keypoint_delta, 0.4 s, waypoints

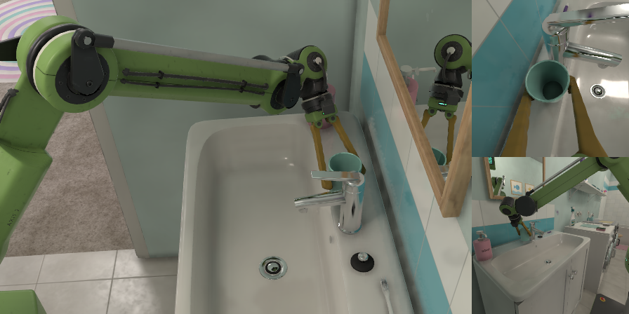R 166 896 869, 29 77 -57, -89 0 -45, 69. Camera 1108, -5 69 73, 100 8 0

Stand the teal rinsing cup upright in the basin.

R421505503510500528549500509
